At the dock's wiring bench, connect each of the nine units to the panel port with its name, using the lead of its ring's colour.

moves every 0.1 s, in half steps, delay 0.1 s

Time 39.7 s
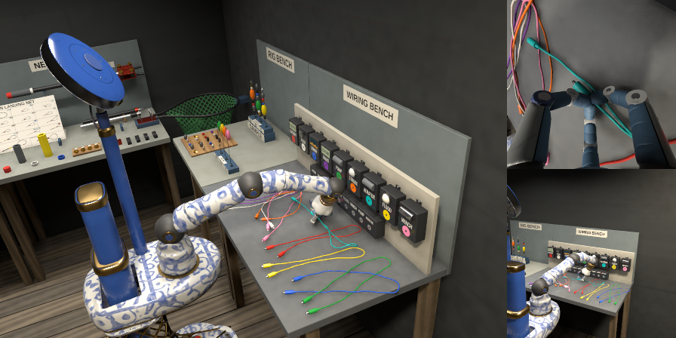C529 R539773624475585547540553425001t500491630i509502633m493501633e478699577

R500472500
R500482500m516493488
hold
hold
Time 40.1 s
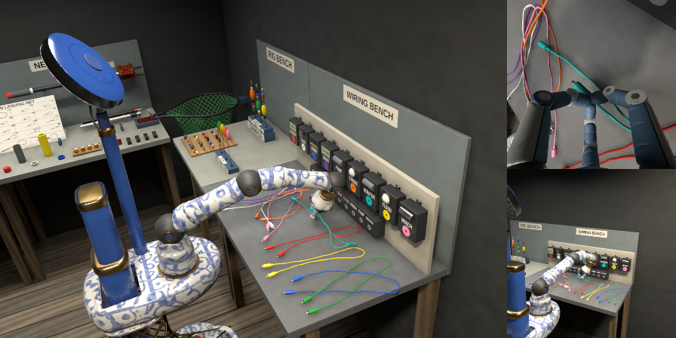C529 R539768624475585547540553425001t500491630i509502633m493501634e477697577

Rt500506497
hold
hold
hold
Rm517493487
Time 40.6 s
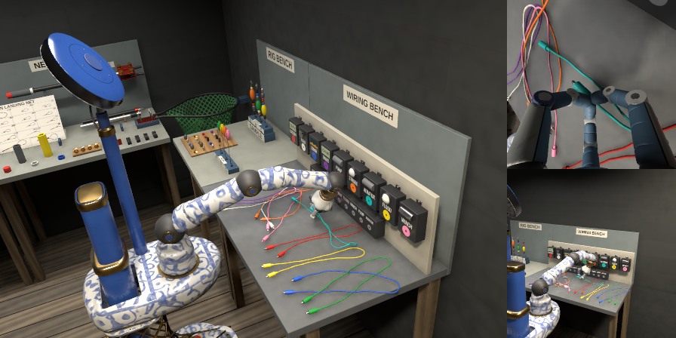C529 R539768624475585547540553425001t500491630i509502634m493502634e477697577

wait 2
Ri484494488
hold
R502496494498504500500
R507494484496510500500t500506496
R512490469492524500500
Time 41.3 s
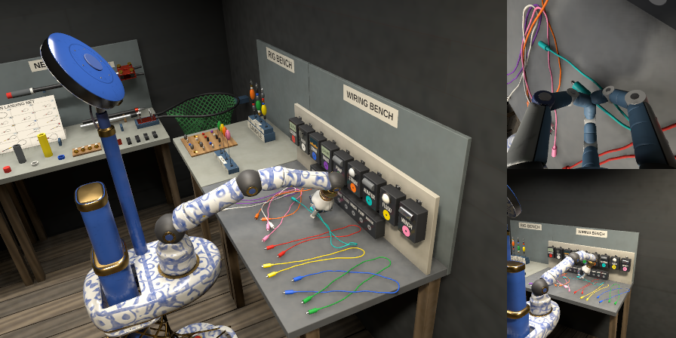C529 R539768623476585546538552424001t500491630i509502634m493501634e477696576

R518486457486540497500
R523482445482554497500t500507496
R527480439482566497500t500508495i482493485m519492484
R529482437486576495500t500509493i481493483m521491482
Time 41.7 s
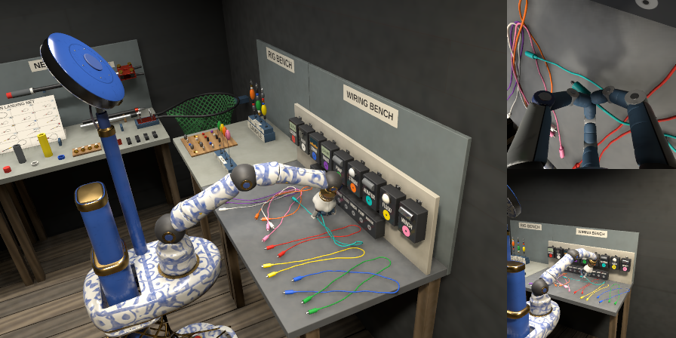C529 R544765613492590543512543411001t500491630i509502634m493502634e470685574

R527484439490578492500t500510493i479492482m522490481
R527486443496578490500
R531486441500578490500
R533490442507576488500
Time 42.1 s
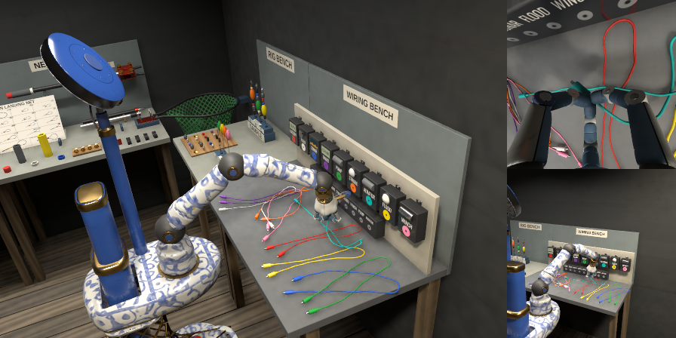C529 R551762600520592535462540417001t500492631i509501634m493502634e462674574

R537494442511576485500
R543500444515572485500
R549508446519566485500
R552518460517550487500
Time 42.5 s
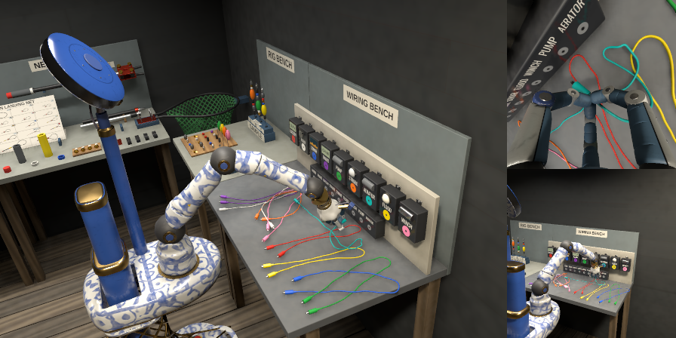C529 R560761587545586525429552452001t500492631i509501634m493502634e459671574

R551524478510530490500
R542524496504512494500
R528518505
R514510507t500508494i482493485m519491484
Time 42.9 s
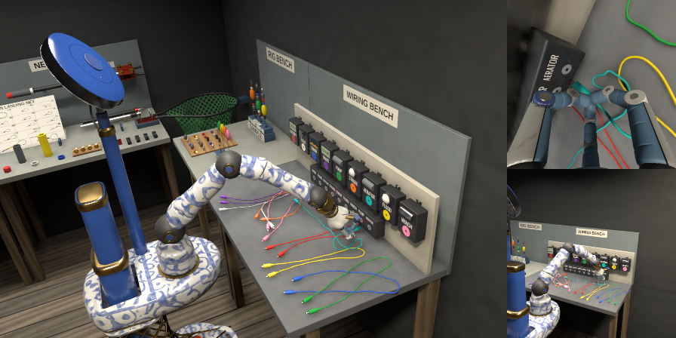C529 R570766583554581521425558470001t500492631i509501634m493502634e464677574

R504504504500500500500t500507495i484494487m517492486
hold
hold
R502500500
